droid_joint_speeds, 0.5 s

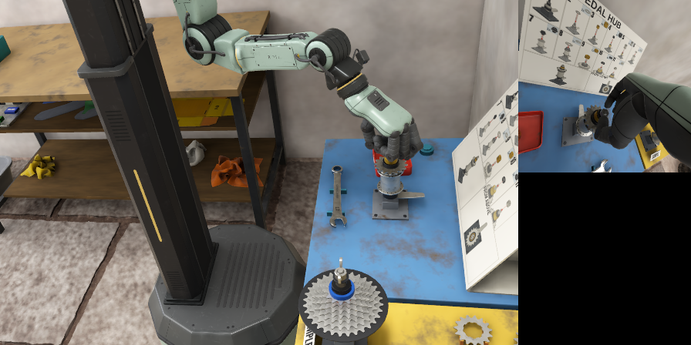R joints 31 3 100 -3 -64 4, 543 -264 965, 3 -3 -100, 82 -57 4, 11, tips 22 35 128, 24 78 130, 8 52 89, -13 48 80. Torso joints 839. Base. Camera 490 -1179 1679, -20 76 -62, 98 14 -14

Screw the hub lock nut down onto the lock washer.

[0.30, 0.17, -0.21, 0.91, -0.26, -1.47, 0.90, 0.000, 0.000, 0.000, 0.000, 0.000, 0.000, 0.000, 0.000, 0.000, 0.000, 0.000, 0.000, 0.000, 0.000, 0.000, 0.000]
